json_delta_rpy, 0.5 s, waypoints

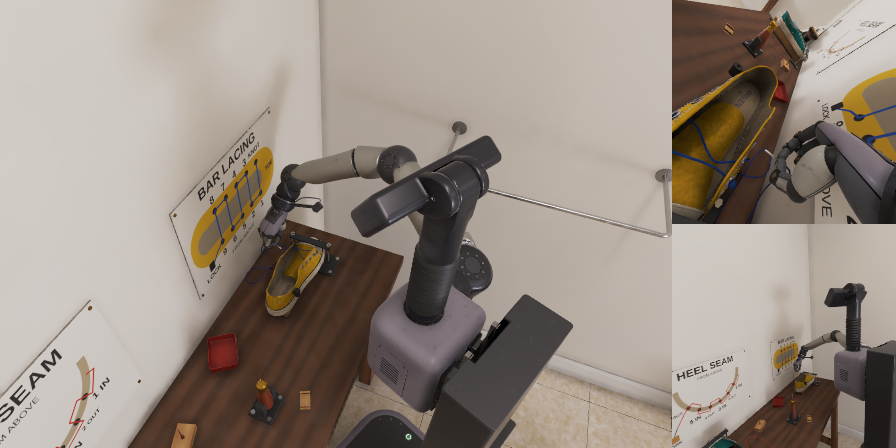R 559 -59 113, 8 2 -100, -14 99 1, 0, tips 14 34 90, 16 44 92, 5 37 53, -8 37 47. Base. Camera -161 426 1098, 48 -49 -73, -71 -71 0

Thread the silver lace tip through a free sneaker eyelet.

{"arm": {"position": {"x": 0.6, "y": -0.8, "z": -1.5}, "rotation": {"roll": 0.0, "pitch": 0.0, "yaw": -0.2}, "thumb": {"thumb_x": 2.8, "thumb_y": 12.8, "thumb_z": -7.2}, "index": {"index_x": 3.0, "index_y": -14.0, "index_z": -11.0}, "middle": {"middle_x": 0.0, "middle_y": 0.0, "middle_z": -0.1}, "ring": {"ring_x": 0.0, "ring_y": 0.0, "ring_z": -0.1}}, "base": {"forward": -0.2, "left": -0.1, "turn_left": 0.0}}
